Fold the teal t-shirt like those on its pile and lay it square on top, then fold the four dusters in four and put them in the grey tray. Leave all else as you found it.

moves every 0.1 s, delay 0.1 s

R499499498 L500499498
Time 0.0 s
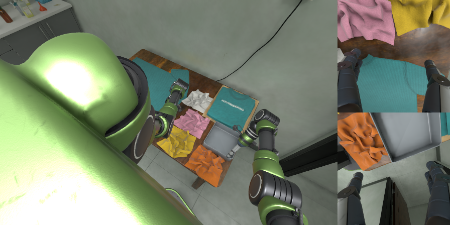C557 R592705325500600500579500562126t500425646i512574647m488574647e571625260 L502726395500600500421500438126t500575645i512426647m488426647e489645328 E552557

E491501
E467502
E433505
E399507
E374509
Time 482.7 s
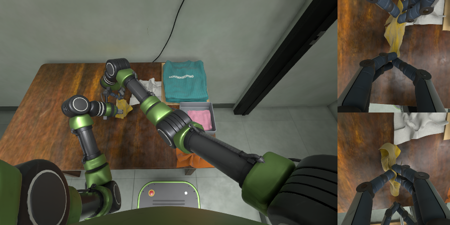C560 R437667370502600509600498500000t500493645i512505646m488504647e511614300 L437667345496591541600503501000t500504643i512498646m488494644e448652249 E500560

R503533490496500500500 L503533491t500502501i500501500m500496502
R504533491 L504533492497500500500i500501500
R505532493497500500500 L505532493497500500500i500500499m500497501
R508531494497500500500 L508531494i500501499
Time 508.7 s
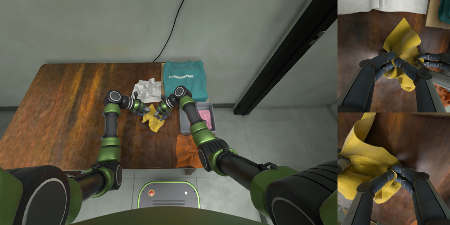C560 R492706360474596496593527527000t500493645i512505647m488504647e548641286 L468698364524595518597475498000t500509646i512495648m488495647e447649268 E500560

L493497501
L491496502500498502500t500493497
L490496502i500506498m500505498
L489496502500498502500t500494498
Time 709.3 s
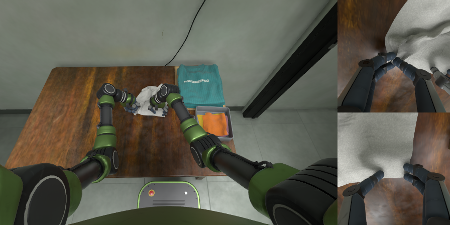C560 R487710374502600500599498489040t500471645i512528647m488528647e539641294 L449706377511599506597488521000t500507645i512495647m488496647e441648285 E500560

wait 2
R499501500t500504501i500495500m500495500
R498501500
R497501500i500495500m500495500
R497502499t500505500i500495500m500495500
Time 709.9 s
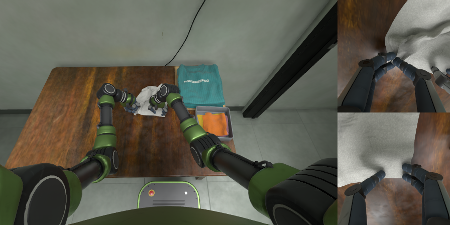C560 R487710375502600500599498489032t500475646i512524647m488524647e538641295 L449706377511599506597488521000t500507645i512495647m488496647e441648285 E500560

R497502499t500505500i500495500m500495500
R497501499t500505500i500495500m500495500
R497501499t500505500i500495500m500495500
R497501499t500504500i500495500m500495500
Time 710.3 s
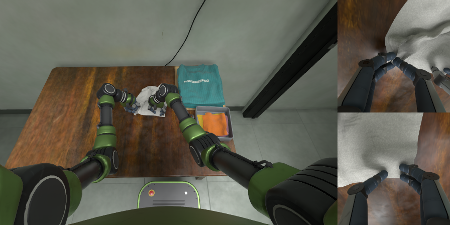C560 R485710375502600500599498489021t500481645i512518647m488518647e538641295 L449706377511599506597488521000t500507645i512495647m488496647e442648285 E500560

R497501499t500504500i500495500m500495500
R497501499t500504500i500495500m500495500
R497501499t500504501i500495500m500495500
R496501499t500504501i500495500m500495500
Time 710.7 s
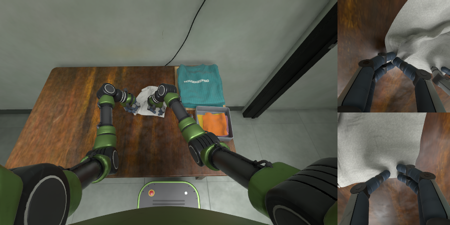C560 R484710375502600500599498489010t500486645i512513647m488513647e537640296 L449706377511599506597488521000t500507645i512495647m488496647e441648285 E500560

R496501499t500504501i500494500m500495500
R497501499t500505500i500494500m500495500
R498501499t500505500i500494500m500495500
Rt500505500i500494500m500495500
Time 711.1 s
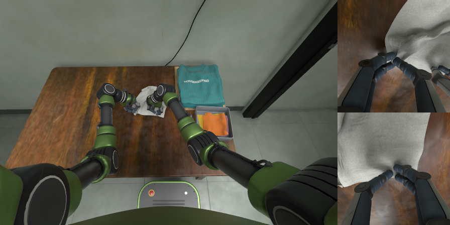C560 R483710375502600500599498489000t500492645i512506647m488507647e536640296 L449706377511599506597488521000t500507645i512495647m488496647e441648285 E500560

Rt500505501i500494500m500494500
Rt500505500m500494499
Ri500498499m500496499
Rt500506497i500493497m500494497
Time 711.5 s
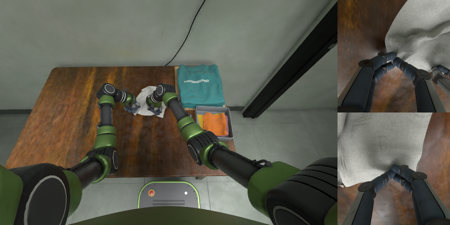C560 R482709375502600500599498489000t500494646i512504648m488504647e536639296 L449706377511599506597488521000t500507645i512495647m488496647e441648285 E500560

Rt500510495i500490495m500491496
Rt500512494i500488495m500489495
hold
Rm500491496
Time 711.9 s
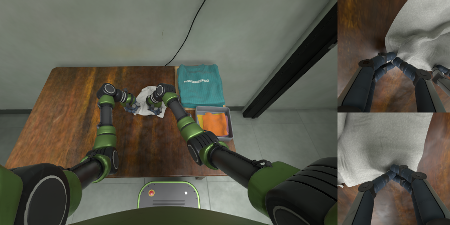C560 R482710375502600500599498489000t500496645i512502647m488502647e536639296 L449706377511599506597488521000t500507645i512495647m488496647e442648285 E500560

hold
R501500498 L500498499500501500500
R502496498501502501500 L500495498500502501500
R503490497502503502500 L499490497501504502500
R504483496503505504500 L498484495501505504500
R505477494504505505500 L497479492501506504500
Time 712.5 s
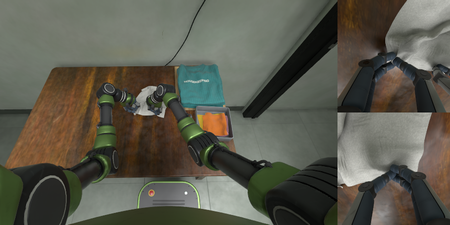C560 R483708375501600501599499487000t500496645i512501647m488502647e537641294 L449705377510599507598489518000t500507645i512495647m488496647e442648284 E500560

R506472492505506505500 L498475489502506504500
R506470490505506505500 L498474485502504503500
R506470488506505504500t500499500i500503499m500502500 L499474482503502502500
R505471485506504503500 L500474480504499501500
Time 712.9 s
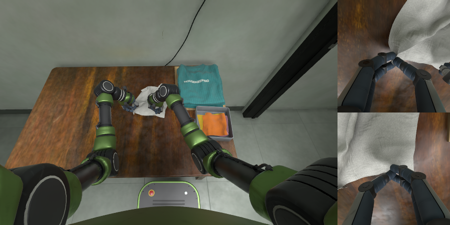C560 R484700373496600506598505480000t500496645i512501647m488502647e541646286 L447697374506599508599493513000t500507645i512495647m488496647e442649281 E500560

R505472481506502501500 L501475477505497500500
R505473478505502500500t500503499i500498499m500498499 L501475474505496499500
R505474474505501500500t500502499i500498499m500498499 L501477471504496499500
R504476472504501500500 L501479470504496499500
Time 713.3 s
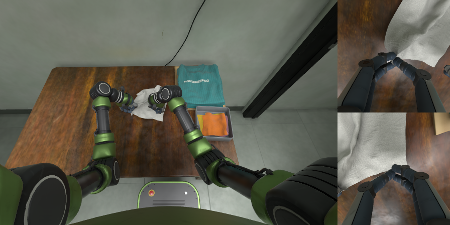C560 R485692368494599512597508478000t500495645i512504646m488504647e543649280 L447690368506599513599492514000t500507645i512495647m488496647e443651274 E500560

R504478470504501500500 L502482470503496499500
R503481469503501500500 L502484470503496499500
R503484469503501500500 L501486470502496499500
R503486469 L501487470
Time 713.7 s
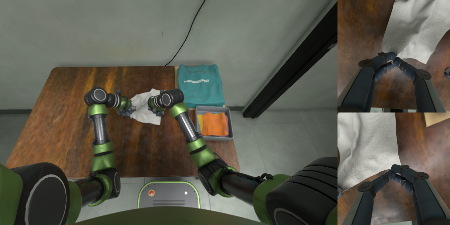C560 R487685360495598517597509477000t500495645i512504646m488504647e546652272 L448684359506598517598490518000t500507645i512495647m488496647e445654265 E500560

R502487468 L501488469501497500500
R502488468501501501500 L502489469501498500500
R502489467 L502490468501498500500
R502490466501501500500 L502491467501498500500
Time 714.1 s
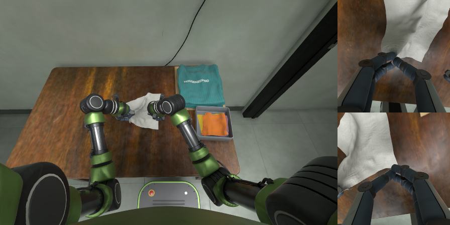C560 R487681349494598519597510477000t500495645i512504646m488504647e551654263 L448680349506598519597490522000t500507645i512495647m488496647e447655253 E500560

R501490466 L501492466501498500500
R501492466 L501493467
R501494468 L501495469500498500500
R501496471 L501496472
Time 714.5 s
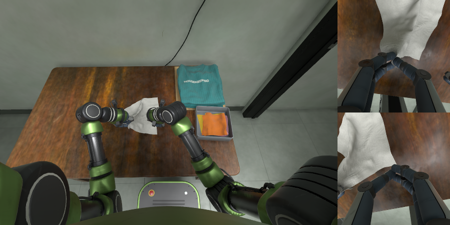C560 R487678339494598520597510476000t500495645i512504646m488504647e554655256 L448678338506598520597489524000t500507645i512495647m488496647e450655244 E500560

R501497476 L501498477
R501499481 L501499482
L501499489
hold
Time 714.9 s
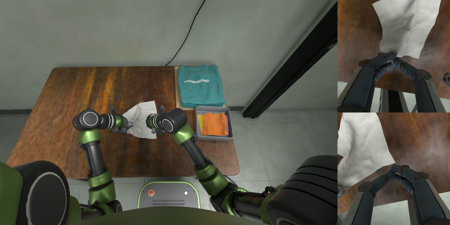C560 R488677332495598520597510476000t500495645i512504646m488504647e556655253 L448677332506598520596489525000t500507645i512495647m488496647e451654239 E500560

hold
R500499499
hold
hold
R500499498501501501500
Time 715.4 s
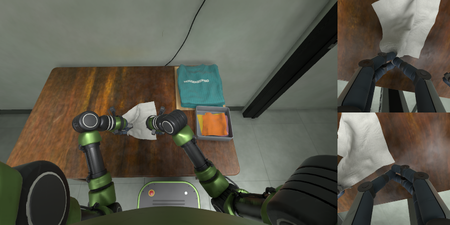C560 R488677331495598519597510476000t500495645i512504646m488504647e557655252 L449677331506598520596489525000t500507645i512495647m488496647e452654238 E500560

hold
hold
R501500499500500500500
hold
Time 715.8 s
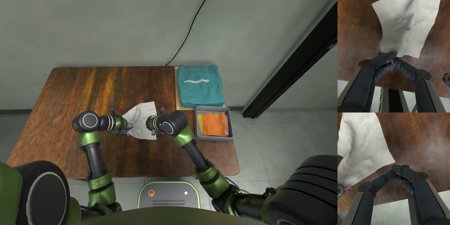C560 R488677331494598520596511475000t500495645i512504646m488504647e557655251 L449677331506598520596489525000t500507645i512495647m488496647e451654238 E500560

hold
R500499500
hold
R500499499
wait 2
